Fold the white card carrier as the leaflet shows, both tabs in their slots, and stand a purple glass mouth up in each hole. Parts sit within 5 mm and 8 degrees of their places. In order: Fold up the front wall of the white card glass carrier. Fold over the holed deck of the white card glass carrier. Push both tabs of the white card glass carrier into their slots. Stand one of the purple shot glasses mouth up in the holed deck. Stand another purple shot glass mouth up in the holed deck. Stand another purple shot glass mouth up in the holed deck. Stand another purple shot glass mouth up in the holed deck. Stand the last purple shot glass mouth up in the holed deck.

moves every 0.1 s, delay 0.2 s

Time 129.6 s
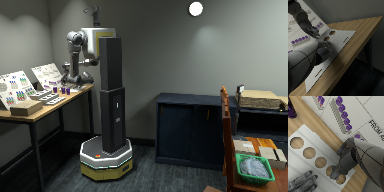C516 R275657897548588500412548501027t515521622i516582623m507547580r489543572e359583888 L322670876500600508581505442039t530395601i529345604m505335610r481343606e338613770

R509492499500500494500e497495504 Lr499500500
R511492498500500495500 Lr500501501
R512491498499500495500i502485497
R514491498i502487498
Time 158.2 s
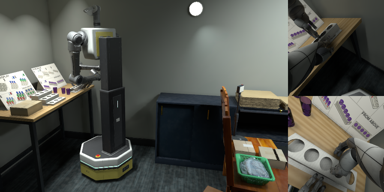C516 R303655888528596495406529517051t513519634i526585635m507585635r489544571e400602895 L348667872510599501585492447039t530395601i529345604m505335611r481344605e340612773

Rt499494501
hold
hold
R501501500t500497500
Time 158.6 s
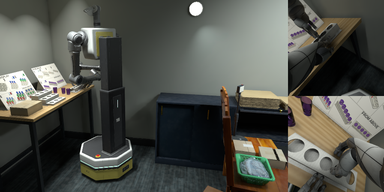C516 R304655888528596495406529517053t513516634i526585635m507585635r489544571e401602895 L348667872510599501585492447039t530395601i529345604m505335611r481344605e340612772

hold
hold
R501502500t500500499
Lm500520518
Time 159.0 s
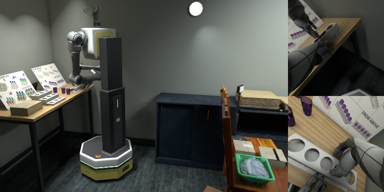C516 R304655888528596495406529517056t512513634i526585635m507585635r489544571e401602895 L348667872510599501585492447039t530395601i529345604m505335611r481344605e340612772

R502503500t500501500
R502503500t500502500
R503504499
R504505499t500502500
R504507499 Lm500520517
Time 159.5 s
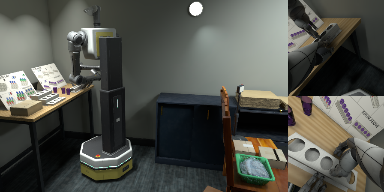C516 R304655888529596495406529517055t513514634i526585635m507585635r489544571e401602895 L348667872510599501585492447039t530395601i529345604m505335611r481344605e340612772

R503506499t500502500
Rt500502501
R501501500t500502501
R500495500
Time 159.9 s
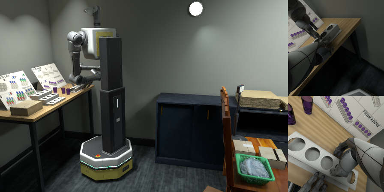C516 R305656888529596495406529517054t513515634i526585635m507585635r489544571e402602894 L348667872510599501585492447039t530395601i529345604m505335611r481344605e340612773

R499489500t500502500 Lm500519517
R498486500t500501500
R498489500t500500499 Lm501518516
hold
